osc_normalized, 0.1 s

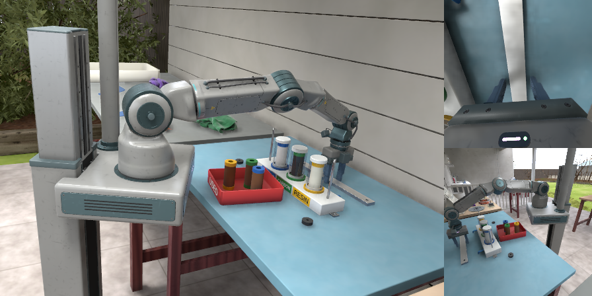R 668 350 16, -1 0 -100, 88 47 -1, 52. Base. Camera 240 -913 557, 1 94 -34, 100 1 7

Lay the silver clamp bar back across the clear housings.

[0.000, 0.000, 0.000, 0.000, 0.000, 0.000, 0.06, 0.000, 0.000, 0.000]
